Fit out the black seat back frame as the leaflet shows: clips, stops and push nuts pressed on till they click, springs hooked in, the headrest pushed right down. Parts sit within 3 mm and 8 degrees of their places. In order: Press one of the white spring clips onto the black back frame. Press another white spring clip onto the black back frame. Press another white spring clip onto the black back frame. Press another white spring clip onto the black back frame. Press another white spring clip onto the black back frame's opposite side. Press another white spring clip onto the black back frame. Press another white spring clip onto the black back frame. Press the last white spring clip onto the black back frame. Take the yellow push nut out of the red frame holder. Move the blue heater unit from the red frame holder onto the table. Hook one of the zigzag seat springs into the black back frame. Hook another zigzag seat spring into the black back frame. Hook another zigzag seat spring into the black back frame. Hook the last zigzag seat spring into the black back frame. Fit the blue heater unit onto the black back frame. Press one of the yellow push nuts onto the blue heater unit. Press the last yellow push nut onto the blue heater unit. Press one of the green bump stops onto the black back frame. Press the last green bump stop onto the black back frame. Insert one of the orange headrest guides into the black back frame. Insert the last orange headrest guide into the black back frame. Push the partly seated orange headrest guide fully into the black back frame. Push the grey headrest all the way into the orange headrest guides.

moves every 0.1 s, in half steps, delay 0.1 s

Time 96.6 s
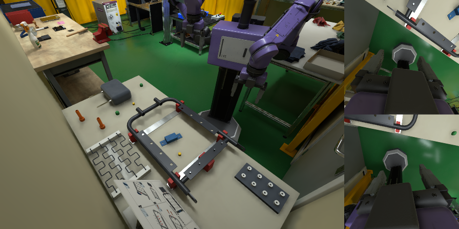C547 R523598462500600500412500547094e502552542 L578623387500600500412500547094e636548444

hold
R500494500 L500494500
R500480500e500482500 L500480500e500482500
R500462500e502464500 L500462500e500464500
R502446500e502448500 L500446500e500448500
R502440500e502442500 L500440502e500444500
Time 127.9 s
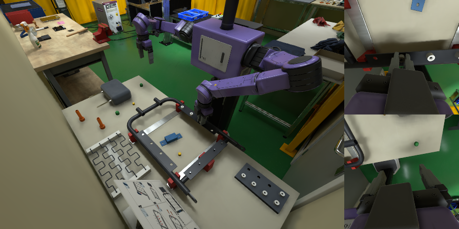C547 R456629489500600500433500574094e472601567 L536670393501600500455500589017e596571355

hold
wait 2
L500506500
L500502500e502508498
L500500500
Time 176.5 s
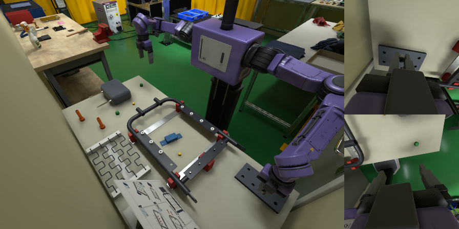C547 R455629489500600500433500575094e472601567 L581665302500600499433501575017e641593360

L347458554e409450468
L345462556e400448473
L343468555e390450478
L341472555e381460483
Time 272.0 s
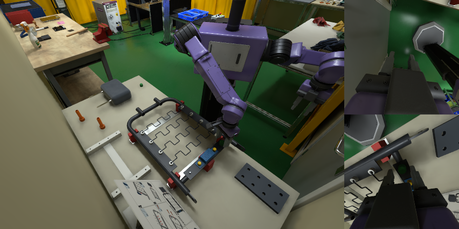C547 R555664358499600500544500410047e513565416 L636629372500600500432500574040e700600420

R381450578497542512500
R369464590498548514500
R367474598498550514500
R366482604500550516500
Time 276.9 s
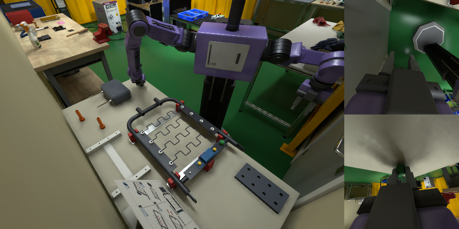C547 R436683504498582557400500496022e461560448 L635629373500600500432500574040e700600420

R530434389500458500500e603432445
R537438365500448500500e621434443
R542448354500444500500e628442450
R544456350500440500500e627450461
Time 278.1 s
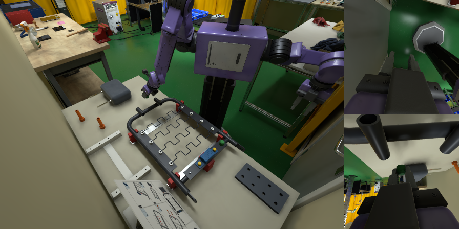C547 R455662439454582535440500420022e508539437 L636629372500600500432500574040e700600420

R562476336498438498500
R562478336498438498500
R564478336498438500500
R566478336498438500500e505510489
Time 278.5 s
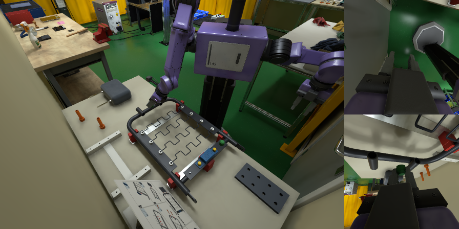C547 R465657413445582517470500404022e515538438 L636629372500600500432500574040e700600420

R570480339498440500500
R572480339498438498500
R572482339498438498500
R574482337498438498500
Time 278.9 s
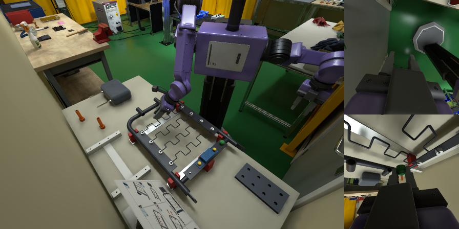C547 R476654387443582498504500400022e516540435 L636629372500600500432500574040e700600420

R578484337498438500500
R580486340498438500500
R582490342498438500500
R583492344498438498500
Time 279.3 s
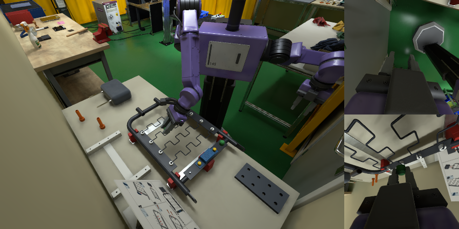C547 R489652361447582479538501407022e514545430 L636629372500600500432500574040e700600420

R585498344498438498500
R587504346496438498500
R584516358496442498500
R576526377496448500500
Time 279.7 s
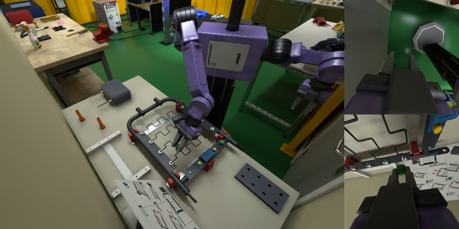C547 R505651333459583461570501429022e511559420 L636629372500600500432500574040e700600420

R554536411496462500500
R532538445496476500500
R515530473
hold
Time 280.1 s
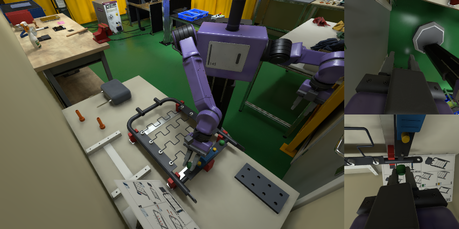C547 R513656320468582453583500444022e511568415 L636629372500600500432500574040e700600420

hold
hold
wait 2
R498500500
hold
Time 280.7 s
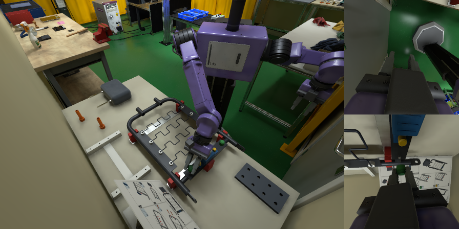C547 R514658318469582452584499445022e511570414 L636629372500600500432500574040e700600420

hold
R498512500
R498524500502500500500
R498534502
R498536502
R498534502
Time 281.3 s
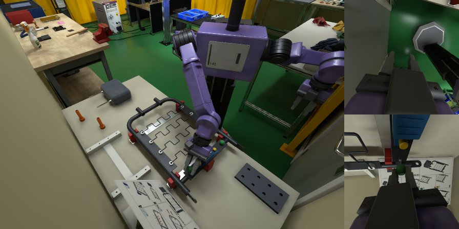C547 R514661318469582452584500445022e511572413 L636629372500600500432500574040e700600420

R498530500
R498526498
R498524500
R496522500
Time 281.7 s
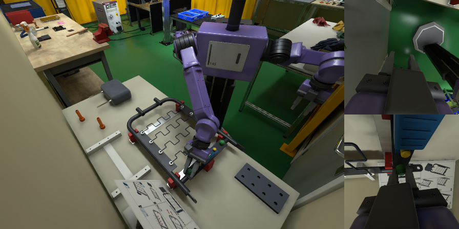C547 R514666318469582452584500445022e512575412 L636629373500600500432500574040e700600420

hold
hold
hold
hold
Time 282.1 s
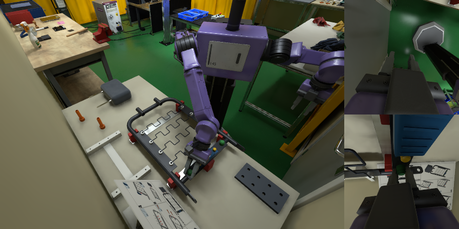C547 R514668318469582452584500446022e513576412 L636629373500600500432500574040e700600420

R496504500
R498502500e490502501
R498498500e490500501
hold
R498496500
hold
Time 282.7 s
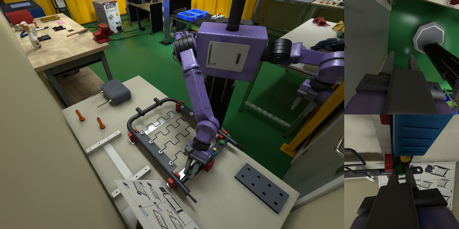C547 R514668318469582452584500446022e512576412 L636629372500600500432500574040e700600420

hold
R498498500
R498498500500502500524
hold
hold
